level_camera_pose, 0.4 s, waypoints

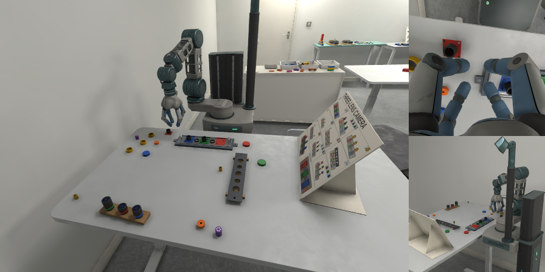R -195 482 966, 1 100 0, 62 0 -78, 39, tips 0 -29 157, 28 0 157, 0 29 157, -28 0 157. Base. Camera 568, -3 52 86, 100 7 0
R451621492501600500562500422039t500500500i500500500m500500500r500500500 B500500500

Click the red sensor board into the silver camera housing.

R438625499500600500563500422039m500499500
